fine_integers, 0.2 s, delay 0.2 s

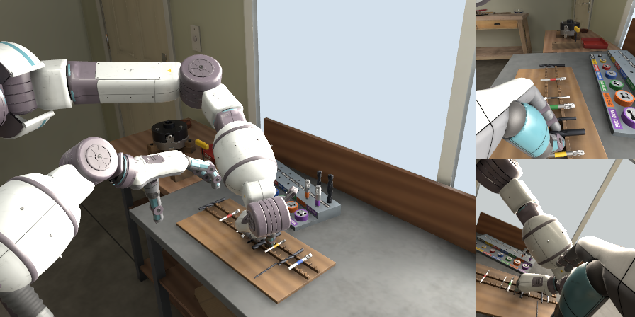R 577 162 282, 12 38 -92, 58 72 37, 119, tips 21 -14 152, 30 130 154, 6 130 154. L 672 395 29, 17 46 -87, 96 -26 5, 0, tips 22 -45 153, 25 -72 155, 9 -54 85. Base. Camera 1068 -556 790, -40 81 -44, 91 42 -5
57749,16178,28233,-9738,-29103,-6359,11900,2134,-1360,15191,2993,12964,15359,573,13009,15448,67242,39508,2928,-22135,-17179,-6219,0,2161,-4495,15340,2468,-7177,15469,863,-5383,8509,0,0,0

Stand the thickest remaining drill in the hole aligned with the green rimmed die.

57788,16191,28234,-9738,-29102,-6357,11900,2125,-1353,15192,2996,12954,15362,572,13023,15453,67299,39638,5615,-22029,-17801,-6276,29,2245,-5068,15201,2551,-6669,15332,864,-5390,8047,13,-19,0
